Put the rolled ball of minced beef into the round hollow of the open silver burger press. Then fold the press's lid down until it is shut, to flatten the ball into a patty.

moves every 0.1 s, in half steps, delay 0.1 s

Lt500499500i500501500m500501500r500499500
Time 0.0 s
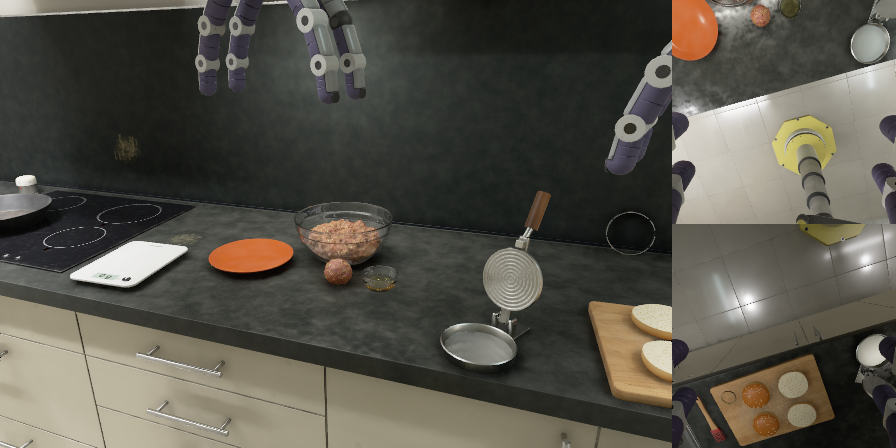C521 R601525362500600500420500560201t529383735i529616735m471616735r471384735e568468252 L482511438500600500580500440202t529617735i529383735m471383735r471617735e369460428

L501510506500498500500t500488500i500512500m500512500r500488500e499510513
L506528517502494498500r500488500e497528533
L510550531501490496500t500490500i500511500m500511500r500489500e490536541
L512566540501488494500t500494500i500511500m500511500r500489500e488546551
L516574546500486492500t500495500i500511500m500511500r500489500e485554556
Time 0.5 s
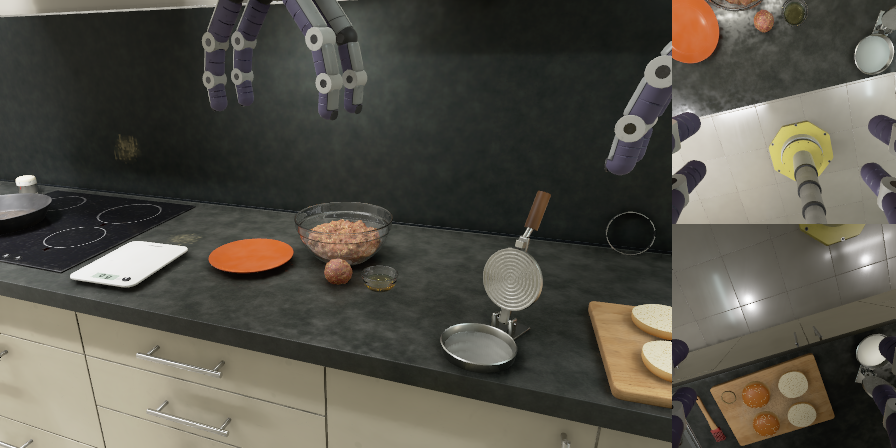C521 R601525362500600500420500560201t529383735i529616735m471616735r471384735e568468252 L483519442502600501583499445180t529603735i529398735m471398735r471602735e369465433

L516580550502486489500t500494500i500511500m500511500r500489500
L516584550502486489500t500493500i500511500m500511500r500489500
L516584550502484491500t500492500i500511500m500511500r500489500e483550544
L517582552504484491500t500492500i500511500m500511500r500489500e484556548
L517586554504484489500t500492500i500511500m500511500r500489500e482550541
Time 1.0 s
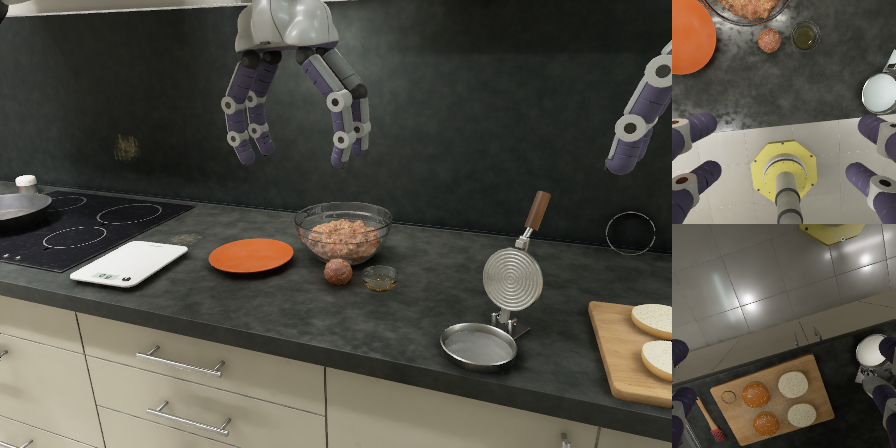C521 R601524362500600500420500560201t529383735i529616735m471616735r471384735e568468252 L488541456509600504590494457150t529591735i529416735m471416735r471584735e365477445

L516584550502484489500t500491500i500511500m500511500r500489500e481540528
L516582548502484489500t500491500i500511500m500511500r500489500e483536524
L516584550504486489500t500491500i500512500m500512500r500488500e485534524
L517584552504486489500t500490500i500512500m500512500r500488500e487540527
L514582548504488491500t500490500i500512500m500512500r500488500e491558537
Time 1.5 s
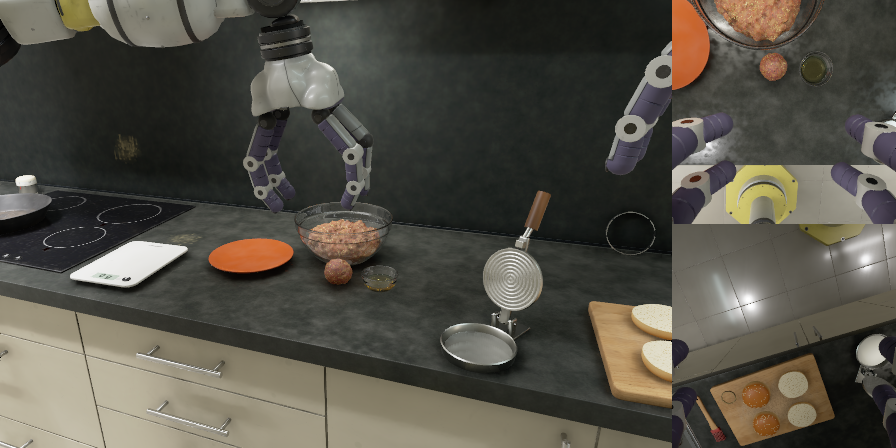C521 R601525362500600500420500560201t529383735i529616735m471616735r471384735e568468252 L493564469516598508595487471117t529577735i529434735m471434735r471566735e363488454

L514580546504490491500t500490500i500512500m500512500r500488500e495558534
L513574542503490493500t500489500i500512500m500512500r500488500
L513558534503492493500t500489500i500512500m500512500r500488500
L509540523t500488500i500513500m500513500r500488500
L504532518502498498500t500488500i500513500m500513500r500487500
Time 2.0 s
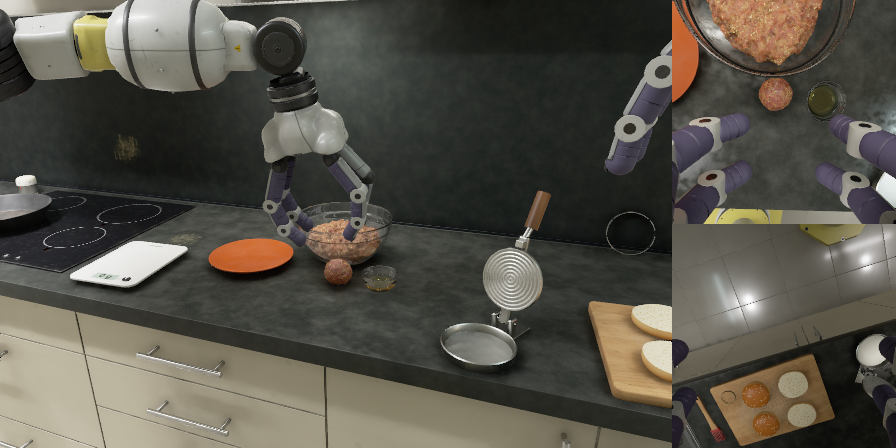C521 R601524362500600500420500560201t529383735i529616735m471616735r471384735e568468252 L497582481520597511596483479081t529559735i529453735m471453735r471548735e362500461

L502520512t500487500i500506500m500506500r500494500
Lt500487500i500504500m500504500r500495500
Lt500498499
Lt500494498i500512497m500512497r500488497
Lt500494500i500501500m500501500r500499500
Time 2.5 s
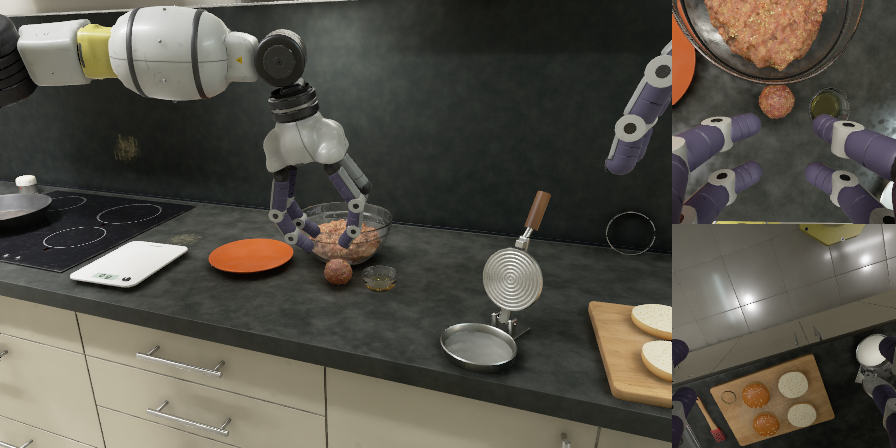C521 R601524362500600500420500560201t529383735i529616735m471616735r471384735e568468252 L497586482520597512596482480055t529544734i529463735m471463735r471537735e363502462

L501510506t500491498i500509497m500509497r500491497
L505526513t500498501i500495501m500495501r500505501
L506546521
L508562529e506540519
L508564531500500498500e505550523
